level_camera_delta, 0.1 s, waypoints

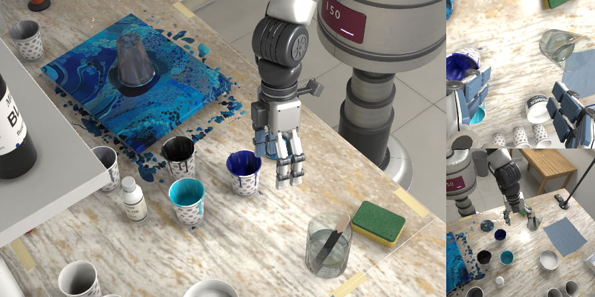R 43 939 723, -3 96 -26, 34 -24 -91, 96. Camera 1133, -5 77 63, 100 6 0

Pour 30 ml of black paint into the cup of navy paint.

R443504540501481511500
